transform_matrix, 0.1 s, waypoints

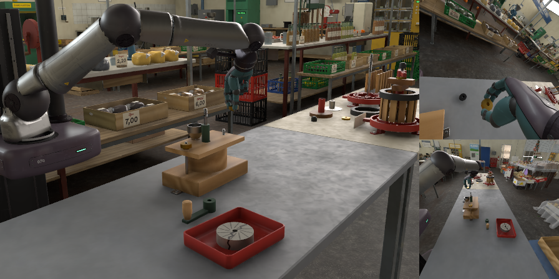R 381 488 173, 1 0 -100, -80 60 -1, 22, tips 15 29 124, 23 66 125, 6 66 125, -10 42 56, -22 41 51. Base. Camera 1155 -554 446, -62 74 -28, 77 64 -1
matrix: -0.600 -0.800 0.009 0.381 -0.800 0.600 0.000 0.488 -0.006 -0.007 -1.000 0.173; gripper: 0.022; thumb: 0.015 0.029 0.124; index: 0.023 0.066 0.125; middle: 0.006 0.066 0.125; ring: -0.010 0.042 0.056; little: -0.022 0.041 0.051
base: 0.000 0.000 0.000

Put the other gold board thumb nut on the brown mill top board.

matrix: -0.128 -0.992 -0.003 0.409 -0.992 0.128 -0.004 0.423 0.004 0.002 -1.000 0.197; gripper: 0.007; thumb: 0.017 0.045 0.119; index: 0.023 0.056 0.122; middle: 0.005 0.058 0.122; ring: -0.011 0.043 0.055; little: -0.021 0.041 0.051
